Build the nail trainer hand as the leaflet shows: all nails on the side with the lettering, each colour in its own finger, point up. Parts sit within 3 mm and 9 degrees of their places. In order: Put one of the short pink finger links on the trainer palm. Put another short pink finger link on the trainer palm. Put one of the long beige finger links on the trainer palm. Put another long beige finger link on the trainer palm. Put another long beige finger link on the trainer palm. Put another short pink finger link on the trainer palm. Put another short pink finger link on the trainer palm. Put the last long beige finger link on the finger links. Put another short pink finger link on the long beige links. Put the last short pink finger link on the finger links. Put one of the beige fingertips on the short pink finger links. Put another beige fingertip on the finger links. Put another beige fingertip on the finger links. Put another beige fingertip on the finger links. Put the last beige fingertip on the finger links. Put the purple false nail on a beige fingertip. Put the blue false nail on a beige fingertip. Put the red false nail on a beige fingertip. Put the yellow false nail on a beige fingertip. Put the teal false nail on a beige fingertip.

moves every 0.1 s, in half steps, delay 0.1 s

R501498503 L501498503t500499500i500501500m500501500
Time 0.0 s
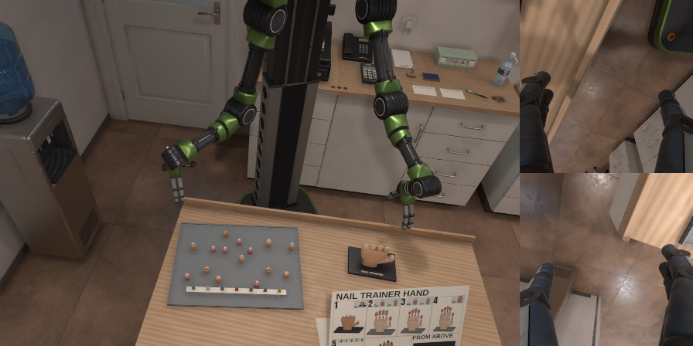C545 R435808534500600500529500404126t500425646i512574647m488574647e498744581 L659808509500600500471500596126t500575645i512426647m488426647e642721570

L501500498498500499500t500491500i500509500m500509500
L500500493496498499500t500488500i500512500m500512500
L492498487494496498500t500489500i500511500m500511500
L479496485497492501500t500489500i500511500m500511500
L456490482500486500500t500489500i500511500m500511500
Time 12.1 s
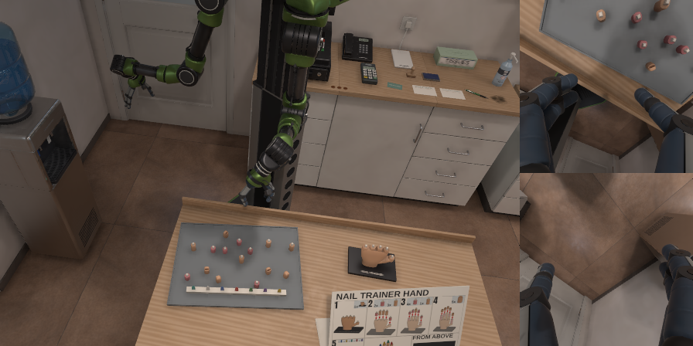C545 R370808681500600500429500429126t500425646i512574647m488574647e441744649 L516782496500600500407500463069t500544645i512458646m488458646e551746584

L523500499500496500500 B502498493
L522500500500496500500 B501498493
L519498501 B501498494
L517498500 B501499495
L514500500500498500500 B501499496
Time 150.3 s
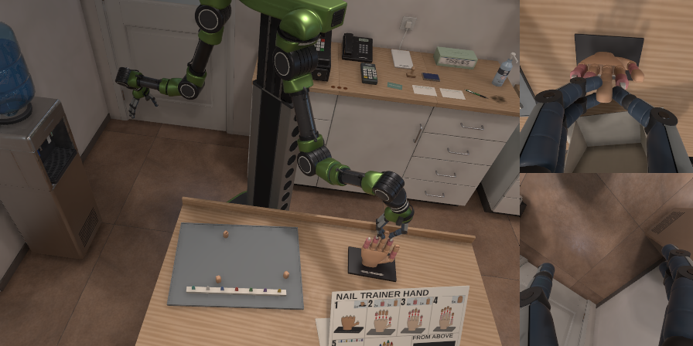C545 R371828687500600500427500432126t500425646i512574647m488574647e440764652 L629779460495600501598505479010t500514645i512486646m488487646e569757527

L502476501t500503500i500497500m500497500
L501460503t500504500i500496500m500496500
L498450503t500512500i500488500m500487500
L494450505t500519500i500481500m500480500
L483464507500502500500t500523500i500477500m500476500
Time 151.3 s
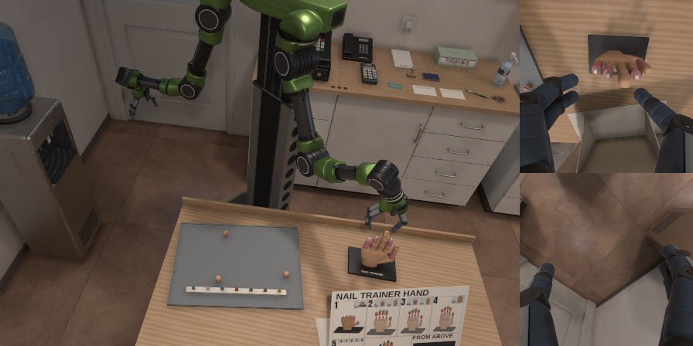C545 R371828687500600500427500432126t500425646i512574647m488574647e440764652 L621769461496600500597504477068t500543645i512458647m488458646e566758527

L354500532500510500500
L341502536500512500500
L333510538500512500500
L331520537502514501500
L331534537502512501500
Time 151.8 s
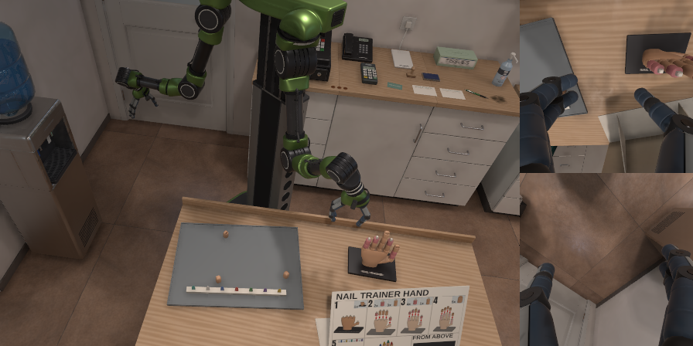C545 R370828687500600500427500432126t500425646i512574647m488574647e440764652 L589769467497600500595502469069t500544645i512457647m488457646e552765538

L331548537502512501500
L331562537500512500500
L331570537500514500500
L331576537500514500500
L332578535500512500500
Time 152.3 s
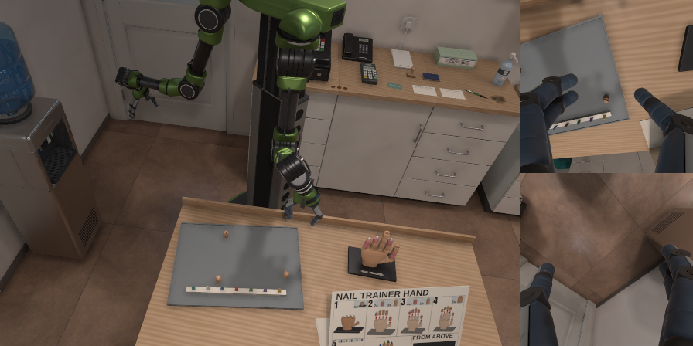C545 R370828687500600500427500432126t500425646i512574647m488574647e440764652 L551780474499600501592501460069t500544645i512457647m488457646e542768555

L334580536499512502500
L335580534501512503500
L341580533501512503500
L350580530501512503500
L369576528499510502500
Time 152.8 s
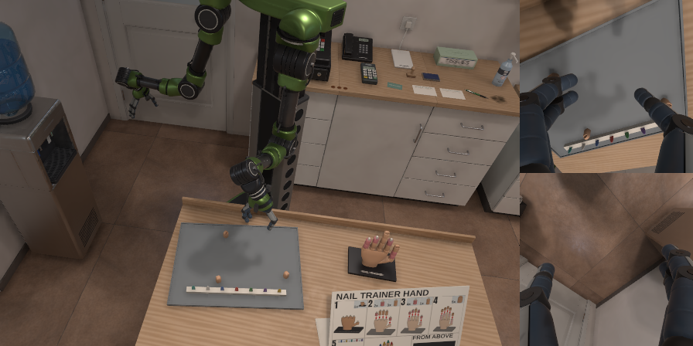C545 R370828687500600500427500432126t500425646i512574647m488574647e440764652 L515797481500600500588500452069t500544645i512457647m488457646e541768560

L388572525501508503500
L413562517501506503500
L436550512502504501500
L461532507
L479520505499502502500
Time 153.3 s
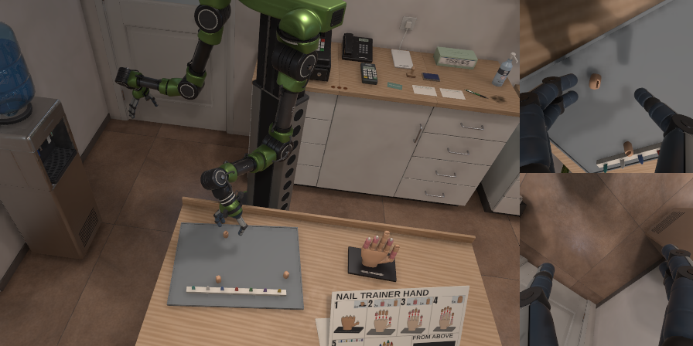C545 R370828687500600500427500432126t500425646i512574647m488574647e440764652 L491812486500600500585500447069t500544645i512457647m488457646e536768556

hold
hold
L500500500502500501500
hold
hold
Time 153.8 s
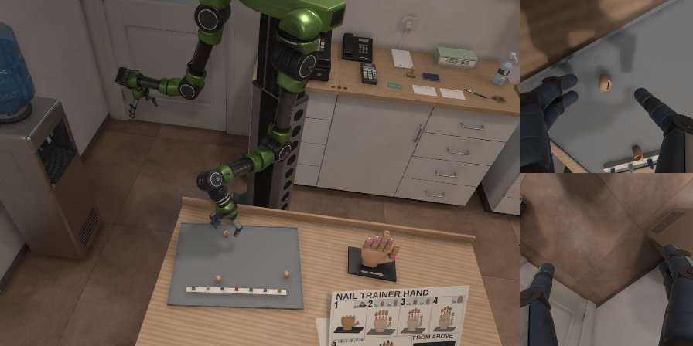C545 R370828687500600500427500432126t500425646i512574647m488574647e440764652 L488814487500600500584500446069t500544645i512457647m488457646e535768556

hold
hold
hold
L506498499
hold
L504500498
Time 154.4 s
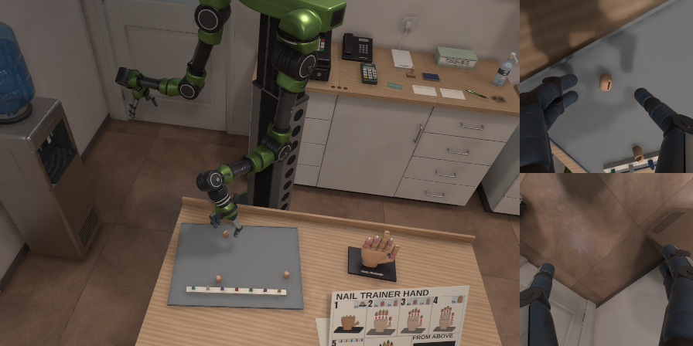C545 R370828687500600500427500432126t500425646i512574647m488574647e440764652 L488814486500600500584500446069t500544645i512457647m488457646e535768555

hold
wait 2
L503506499t500496500i500504500m500504500
L503514499t500488500i500512500m500512500
L502524501t500488500i500512500m500512500
L502530501497502501500t500488500i500512500m500512500
